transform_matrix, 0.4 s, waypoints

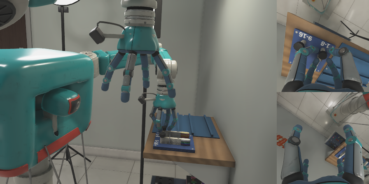R 405 -141 257, 0 0 -100, 0 100 0, 126, tips 0 -73 123, 72 0 123, 0 72 123, -72 0 123. L 399 229 46, 1 0 -100, -98 22 -1, 32, tips 0 23 123, 23 0 124, 0 -23 123, -23 0 123. Base. Camera 546 -604 355, -28 94 -21, 96 29 3
right matrix: -1.000 0.000 -0.003 0.405 0.000 1.000 0.000 -0.141 0.003 0.000 -1.000 0.257; gripper: 0.126; thumb: 0.000 -0.073 0.123; index: 0.072 0.000 0.123; middle: 0.000 0.072 0.123; ring: -0.072 0.000 0.123
left matrix: -0.216 -0.976 0.007 0.399 -0.976 0.216 0.000 0.229 -0.001 -0.007 -1.000 0.046; gripper: 0.032; thumb: 0.000 0.023 0.123; index: 0.023 0.000 0.124; middle: 0.000 -0.023 0.123; ring: -0.023 0.000 0.123
base: 0.000 0.000 0.000

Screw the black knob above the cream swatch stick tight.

right matrix: -1.000 0.000 -0.001 0.404 0.000 1.000 0.000 -0.141 0.001 0.000 -1.000 0.257
left matrix: -0.214 -0.977 0.008 0.399 -0.977 0.214 0.000 0.229 -0.002 -0.007 -1.000 0.060
base: 0.001 0.000 0.000
